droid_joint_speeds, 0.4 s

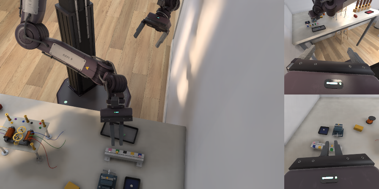R joints 12 31 -35 83 39 -55 -138, 599 -377 81, 62 -53 -58, -65 -76 1, 17. L joints 25 66 -66 120 -24 10 -151, 353 41 159, 14 -87 -47, -99 -9 -13, 110. Torso joints 824. Camera 879 -677 888, -35 51 -78, 73 67 11

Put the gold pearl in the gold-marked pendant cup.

[0.05, -0.10, 0.04, -0.30, -0.15, 0.22, 0.15, 0.85, 0.00, 0.00, 0.00, 0.00, 0.00, 0.00, 0.00, 0.00, 0.000]
